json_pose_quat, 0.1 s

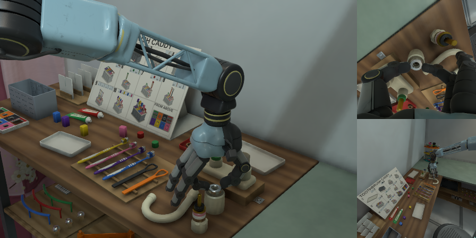R 785 -263 65, 0 0 -100, -98 18 0, 24, tips 0 -26 158, 30 103 173, 0 22 160, -30 102 173. Camera 347 -1058 683, 36 83 -44, 92 -40 0
{"arm": {"position": [0.785, -0.263, 0.065], "rotation": [0.001, 0.641, -0.767, 0.002], "gripper": 0.024, "thumb": [0.000, -0.026, 0.158], "index": [0.030, 0.103, 0.173], "middle": [0.000, 0.022, 0.160], "ring": [-0.030, 0.102, 0.173]}}

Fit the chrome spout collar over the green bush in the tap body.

{"arm": {"position": [0.785, -0.262, 0.089], "gripper": 0.010, "thumb": [0.000, -0.017, 0.154], "index": [0.030, 0.097, 0.176], "middle": [0.000, 0.008, 0.153], "ring": [-0.030, 0.097, 0.176]}}
